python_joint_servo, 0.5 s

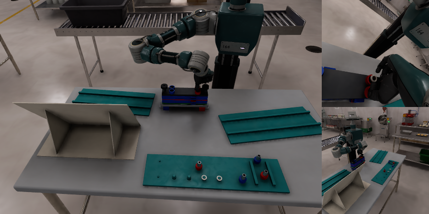R joints 72 49 -74 122 118 -103 -93, 306 -116 117, 0 0 -100, -99 15 0, 15, tips 17 26 106, 17 68 108, 6 43 74, -10 40 67, -21 39 60. Torso joints 700. Base. Camera 1182 -19 751, -71 -24 -66, -29 96 -4
arm.servo_j([1.252, 0.847, -1.288, 2.136, 2.063, -1.794, -1.619])
arm.gripper.move(0.015)
arm.move_thumb(0.017, 0.026, 0.106)
arm.move_index(0.017, 0.068, 0.108)
arm.move_middle(0.006, 0.043, 0.074)
arm.move_ring(-0.010, 0.040, 0.067)
arm.move_little(-0.021, 0.039, 0.060)
torso.move(0.700)
base.move(0.000, 0.000, 0.000)

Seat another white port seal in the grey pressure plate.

arm.servo_j([1.243, 0.848, -1.292, 2.137, 2.051, -1.789, -1.624])
arm.gripper.move(0.008)
arm.move_thumb(0.017, 0.031, 0.106)
arm.move_index(0.017, 0.063, 0.108)
arm.move_middle(0.006, 0.043, 0.075)
